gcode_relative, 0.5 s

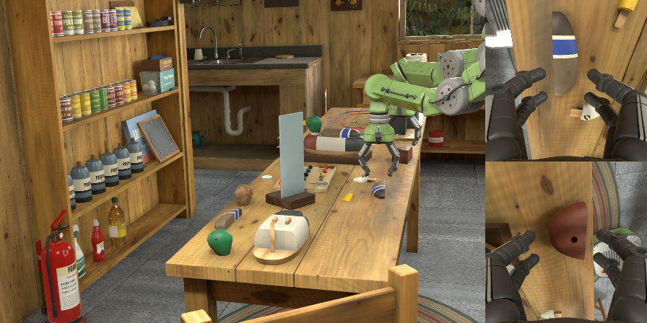R 320 -607 876, 0 0 -100, -97 26 0, 79, tips 19 -48 147, 18 48 147, -18 47 147, -18 -48 147. L 418 -213 864, 0 0 -100, 100 -9 0, 54, tips 19 35 146, 18 -34 146, -18 -34 146, -18 35 147. Base. Camera 508 1769 1375, 16 -96 -23, -99 -16 -4

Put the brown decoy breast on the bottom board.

T1 G91 G1 X-1.2 Y-1.0 Z-45.8 A0.0 B0.0 C0.2 S79.8
T2 G91 G1 X-0.1 Y0.2 Z0.5 A0.0 B0.0 C0.0 S53.9
